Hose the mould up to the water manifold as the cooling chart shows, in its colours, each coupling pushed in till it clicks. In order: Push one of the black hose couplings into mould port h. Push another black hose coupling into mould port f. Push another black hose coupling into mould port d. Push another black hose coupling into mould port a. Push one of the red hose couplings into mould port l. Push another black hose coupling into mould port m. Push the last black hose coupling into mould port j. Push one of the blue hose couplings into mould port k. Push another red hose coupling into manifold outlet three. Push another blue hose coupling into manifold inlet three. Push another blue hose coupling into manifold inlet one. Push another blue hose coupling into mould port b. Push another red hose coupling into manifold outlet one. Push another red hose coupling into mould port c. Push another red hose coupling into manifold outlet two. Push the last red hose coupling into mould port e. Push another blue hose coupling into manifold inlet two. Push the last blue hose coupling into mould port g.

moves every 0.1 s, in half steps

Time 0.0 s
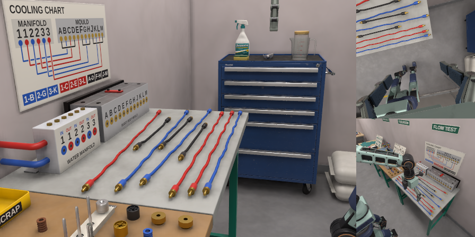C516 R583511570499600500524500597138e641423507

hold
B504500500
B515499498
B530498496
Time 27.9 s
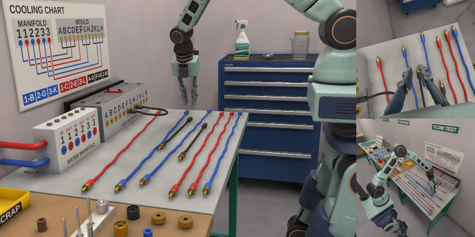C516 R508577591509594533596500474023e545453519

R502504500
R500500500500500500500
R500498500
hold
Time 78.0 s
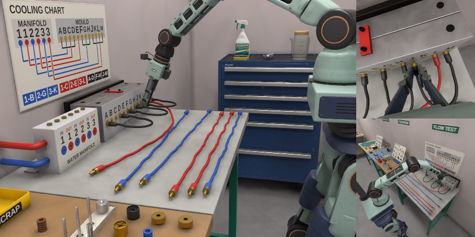C516 R462579599460591512529500596016e553467555

R476498505502500502500
R470496508
R472494507
R474494507
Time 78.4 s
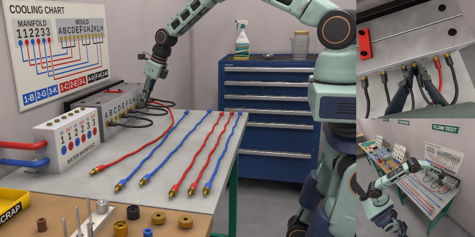C516 R459579600461591511529500596016e551470555

hold
R489496502
R498498500
R502500498502500502500
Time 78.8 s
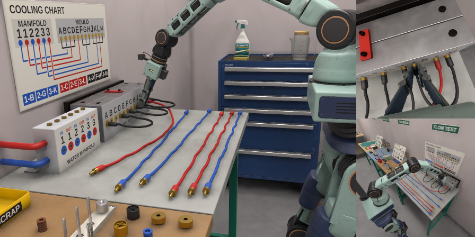C516 R459579600460591512529500596016e551469555

R507500497
hold
hold
R507500497498500498510
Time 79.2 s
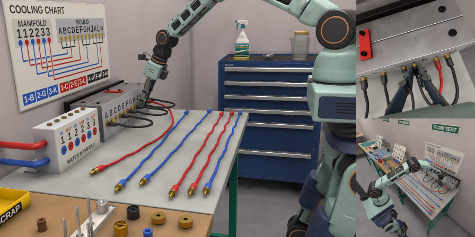C516 R459579600460591513529500596016e552468555

R507500497498500498507
hold
hold
R500498500
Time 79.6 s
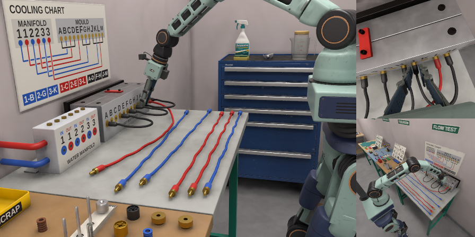C516 R460579600460591512529500596023e552468555

R502486500500502500500
R506470499500506500500
R516456501500516500500
R525450505500524500500
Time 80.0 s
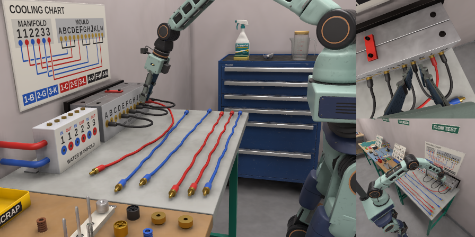C516 R463572600461591515537500593023e553463552

R536464512500536498500
R545484519499546496500
R551496523499550496500
R554498523498552498500
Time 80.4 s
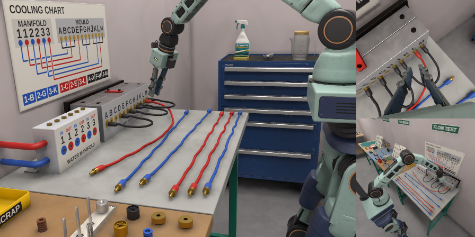C516 R473568604470592526566500575023e552456542

R552498523498552498500
R554500523498554498500
R554502523499554496500
R552500523498552498500
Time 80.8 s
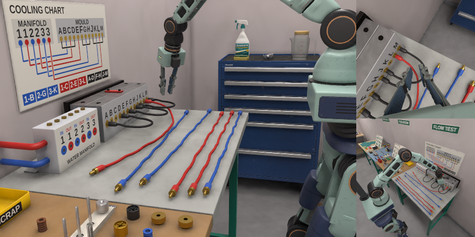C516 R485568609484593534591501542023e548455534

R552500523498552498500e485510483
R554504523498554498500
R552512523498552498500
R549522520498550500500
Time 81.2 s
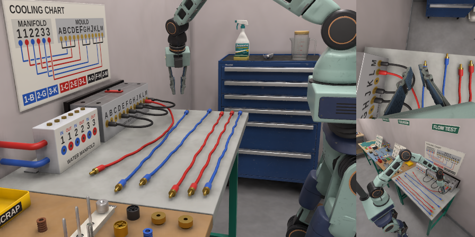C516 R497570614499593535600500503023e545458531

R543530517498542500500
R536532513498534500500
R524526511500524500500
R517518508500516500500
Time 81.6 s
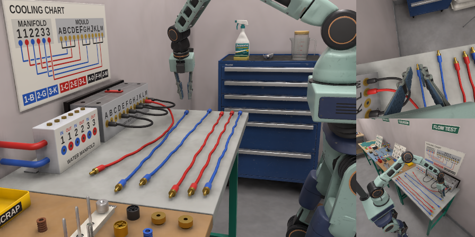C516 R504576617506594534598501480023e542463532

R510508502500508500500
hold
hold
hold
hold
